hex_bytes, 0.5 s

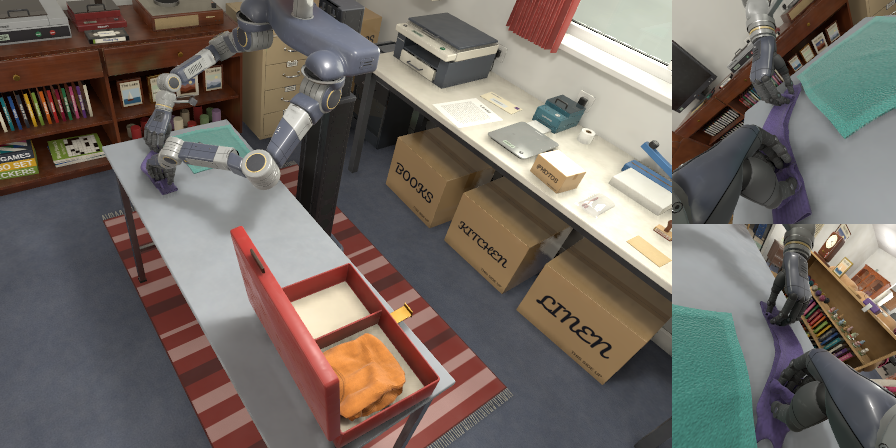R -498 1102 1497, -1 100 -6, -18 -6 -98, 21, tips 15 29 124, 21 65 125, 4 65 125, -12 64 121, -28 67 109. L -441 1102 1321, -4 100 4, 63 6 -78, 21, tips 15 -29 124, 21 -65 125, 4 -65 125, -13 -64 121, -27 -67 109. Base. Camera 1120, 9 68 73, 99 -13 0

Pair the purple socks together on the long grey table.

8007C07ED800800800A8E8017C37FF7FA83C8008008417FF7FF84D8007FF8398007FD8407F48008008008F880486F7F38007BA7FF8007C88007FF7B28007FD7C1800800800800
